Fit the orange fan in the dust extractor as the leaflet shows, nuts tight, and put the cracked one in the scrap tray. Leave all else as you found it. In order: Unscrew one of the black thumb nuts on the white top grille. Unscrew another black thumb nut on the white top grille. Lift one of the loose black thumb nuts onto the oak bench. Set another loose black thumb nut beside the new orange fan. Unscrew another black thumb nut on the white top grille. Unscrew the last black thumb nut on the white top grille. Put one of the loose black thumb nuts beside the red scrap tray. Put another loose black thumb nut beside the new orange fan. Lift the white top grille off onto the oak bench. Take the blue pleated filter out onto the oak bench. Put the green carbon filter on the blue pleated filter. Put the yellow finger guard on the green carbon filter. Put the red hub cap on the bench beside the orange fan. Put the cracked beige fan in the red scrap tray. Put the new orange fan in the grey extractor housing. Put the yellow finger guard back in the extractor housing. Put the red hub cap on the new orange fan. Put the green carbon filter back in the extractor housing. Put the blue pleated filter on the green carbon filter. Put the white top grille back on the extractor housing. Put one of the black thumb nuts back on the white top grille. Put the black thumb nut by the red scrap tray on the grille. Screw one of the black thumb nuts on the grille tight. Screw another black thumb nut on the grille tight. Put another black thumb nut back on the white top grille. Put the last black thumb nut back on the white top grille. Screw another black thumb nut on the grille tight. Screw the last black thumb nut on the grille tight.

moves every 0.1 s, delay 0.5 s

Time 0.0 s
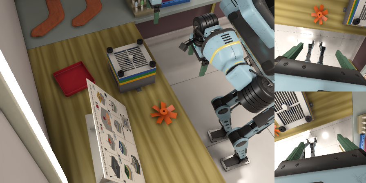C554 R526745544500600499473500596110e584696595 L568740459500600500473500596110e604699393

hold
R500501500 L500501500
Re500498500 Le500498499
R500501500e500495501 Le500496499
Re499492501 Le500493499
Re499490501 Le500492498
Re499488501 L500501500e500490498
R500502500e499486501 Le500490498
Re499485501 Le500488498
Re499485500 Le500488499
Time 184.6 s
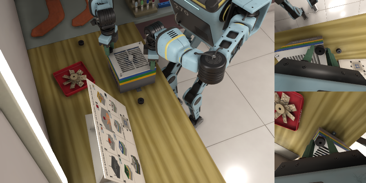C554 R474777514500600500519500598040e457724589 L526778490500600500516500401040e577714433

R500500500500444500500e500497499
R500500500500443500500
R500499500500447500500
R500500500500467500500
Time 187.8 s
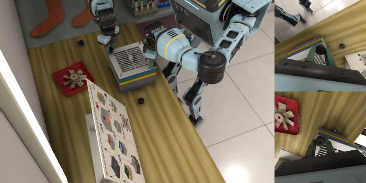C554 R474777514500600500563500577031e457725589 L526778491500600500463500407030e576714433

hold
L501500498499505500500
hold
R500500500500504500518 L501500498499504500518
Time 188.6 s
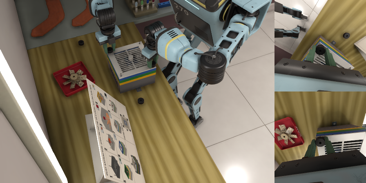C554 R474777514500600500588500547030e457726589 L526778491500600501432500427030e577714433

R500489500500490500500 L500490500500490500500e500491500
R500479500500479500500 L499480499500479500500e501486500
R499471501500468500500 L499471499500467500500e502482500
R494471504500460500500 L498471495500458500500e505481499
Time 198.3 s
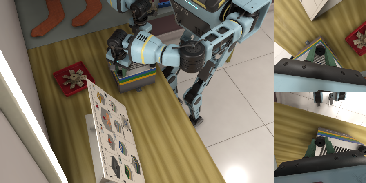C554 R511776529500600500559500419029e458725585 L489777475501600500425501566030e560716448

R500504501500560500500 L500504500501560501500e502503498
R500503501500561500500 L500504500501560501500e502503498
R500503501500561500500 L500504500501561501500e502503498
R500503501500561500500 L500504500501562501500e501504498
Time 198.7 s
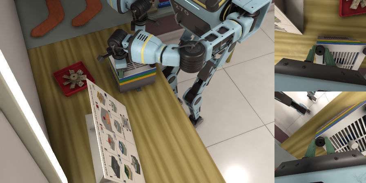C554 R511776529500600500485500401029e458727585 L489777475501600499492501600030e559716448

R500503501500561500500 L500504500501561501500e501504498
R500503501500561500500 L500504500501561500500e503503498
R500503501500561500500 L500504500501561500500e503503498
R500503501500560500500 L500504499501560500500e503503498
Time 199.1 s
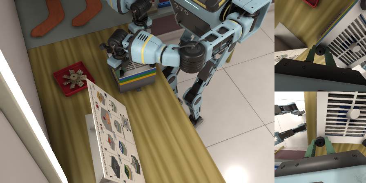C554 R511776529500600500414500449029e458729585 L489777475500600499572500569030e560716448

R500503501500561500500 L500504499501561500500e503503498
R500503501500561500500 L500504499500561500500e503503498
R500503501500561500500 L500504499500560500500e501503499
R500503501500557500500 L500503499500556500500e501503499
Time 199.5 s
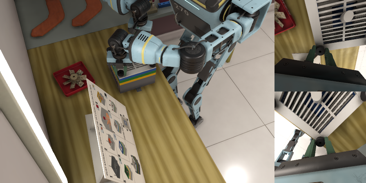C554 R511776529500600500406500535029e459731585 L489777476500600499599500487030e560716447

R500503501500536500500 L500503499500537500500
R500503501500514500500
hold
hold
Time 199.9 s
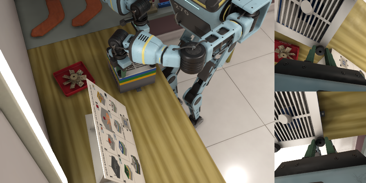C554 R511777529500600500478500598029e459734585 L489777475500600499543499410030e560717447

R500503500500492500510 L500503499501492500510
R500503500500481500500e499493500 L499503499501481500500
R500502500500465500500e496482500 L499502500500465500500
R500500500500451500500 L499500501500451500500e499497501
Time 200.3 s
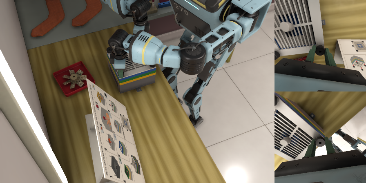C554 R511777529500600500521500598029e460735585 L489777475500600500501500400030e560717447

R500500500500443500500 L500500500500444500500
R500500500500442500500 L500499499500442500500
R500500500500442500500e499493500 L500501500500442499500e500499500
R500500500500442500500 L500501500501442499500
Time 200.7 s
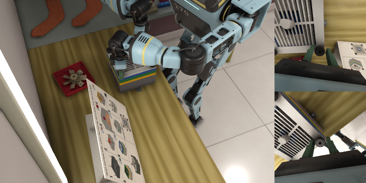C554 R511777529500600500502500600039e459732585 L489778475500600500521500402040e560718447

R500500501500442500500 L500500500500442500500
R500500501500442500500 L500500500500442500500e500499500
R500500500500442500500 L500500500501442499500
R500500499500442500500 L500500500501442499500
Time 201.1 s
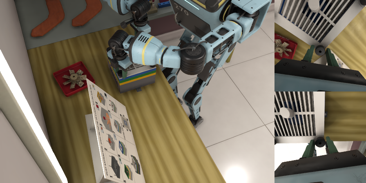C554 R511777529500600500436500577039e459730585 L489778475500600500580500440040e560718447

R500500499500442500500 L500501500500442499500e501498500
R500500500500441501500 L500500500500441500500
R500501501500442501500e499493499 L500500500500442500500
R500501500501442500500 L500500500500442500500
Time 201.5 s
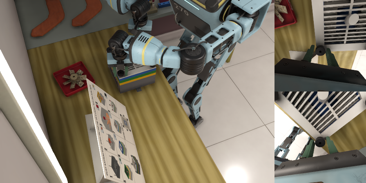C554 R511777529500600500400500491039e458727585 L489778475500600500595500531040e560717447

R500500500501442500500 L500500500500442499500e500497501
R500500500500442500500 L500500500501442499500
R500500500500442500500 L500500500501442500500
R500500500500442500500 L501501500500442500500e500499499
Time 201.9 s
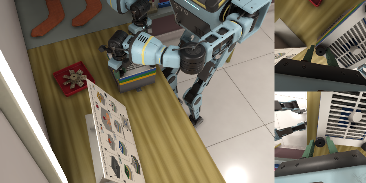C554 R511777529500600500433500426039e458726585 L489778475500600500548500587040e560717447

R500500500500442500500 L500500500500442500500
R500500500500442500500 L500500501500442500500
R500500500500442500500e500494501 L500500500501442499500e500498500
R500500500500442500500 L500501500501442499500
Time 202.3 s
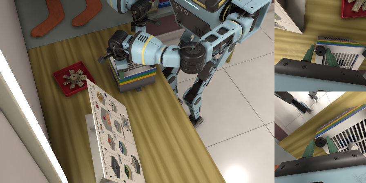C554 R511777529500600500523500403039e458724584 L489778475500600500456500590040e560717447

R500500500500445500500 L500500500500445500500
R500500500501465500500 L500501500500466500500
R500500500500491500460 L500500500500491500460
R500500500500522500500 L500500500500521500500e500497500
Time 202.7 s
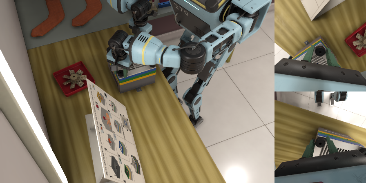C554 R511777529500600500583500445039e458723584 L489778475500600500406500535040e560716447

R500500500500545500500 L500500500500545500500
R500500500500555500500e500501500 L500500500500556501500
R500500500500557500500 L500500500500557501500
R500500500500559500500 L500500500500558501500e500500500
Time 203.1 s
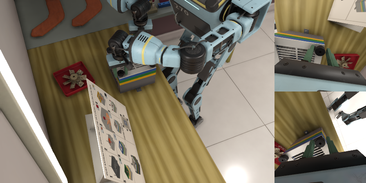C554 R511777529500600500599500514039e458721584 L489778475500600500406500465040e560716447

R500500500500559500500 L500500500500558501500
R500500500500558500500 L500500500500558501500
R500500500500558500500e500502501 L500500500500558501500e501500498
R500500500500558500500 L501500500500558501500
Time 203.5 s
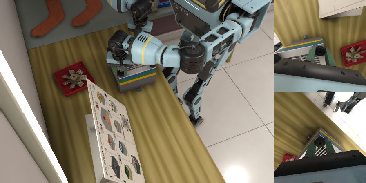C554 R511777529500600500588500453030e458722584 L489778475500600500404500527030e560716447

R500500500500558500500 L501500500500558501500
R500500500500558500500 L501500499501558501500e502500498
R500500500499558500500 L501500499501558501500
R500500500500559501500e499502501 L501500499501558501500
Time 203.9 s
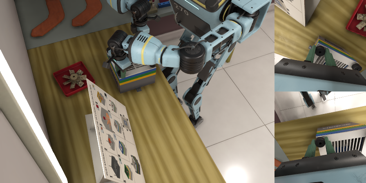C554 R511777529500600500522500402029e458724584 L489778475501600500457501590030e560717448

R500500501500558501500 L501499499501558501500
R500499501500558501500 L500499499501558501500e502500498
R500499501500558501500 L500499499501558501500
R500499500500558501500 L500499498501558501500
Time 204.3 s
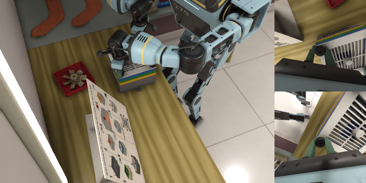C554 R511777529500600500450501414029e458726584 L489778475501600499530500595030e560717448

R500499500500558501500e500502499 L500499498501558501500e502500498
R500499500500558501500 L500499498501558501500
R500499501500558501500 L500499498501558501500
R500499501500558501500e501503499 L500499499501558500500e501500499
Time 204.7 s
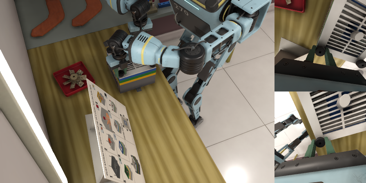C554 R511777529501600500400501493029e458728585 L489778476500600499596500529030e560717447

R500499500500558500500 L499499499501558500500
R500499500500557500500 L499499499501556501500
R500499500501539500500 L499499499501538500500e502499499
R500499500501516500500 L499499499501516500500
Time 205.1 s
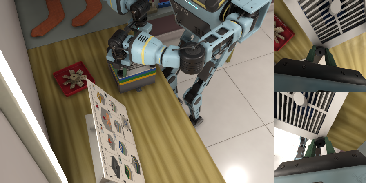C554 R511777529501600500422501562029e458729585 L489778476500600499590499456030e560717447

hold
hold
hold
hold
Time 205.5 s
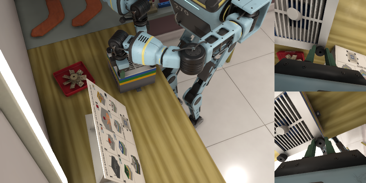C554 R511778529500600500503500600029e459732585 L489778475500600499520499402030e560718447

hold
R500498500
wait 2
R500498500501492500510 L499499499501491500510
R500498500501481500500 L499499499501480500500
R500498500501464500500e499493498 L499499499501464500500
R500500500500450500500 L500500500501450500500
R500500501500444500500 L500500500500443500500e500498500
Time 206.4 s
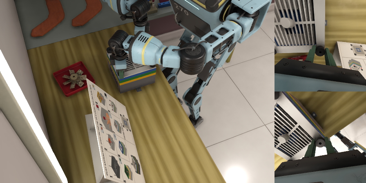C554 R511778529500600500509500600029e459732585 L489778475500600499512499401030e560717447

R500500501500443500500 L500500501500442499500
R500500500500442500500 L500500501501442499500
R500501500500442500500 L500501500501442500500e499499500
R500500500500442500500 L501500499500442500500
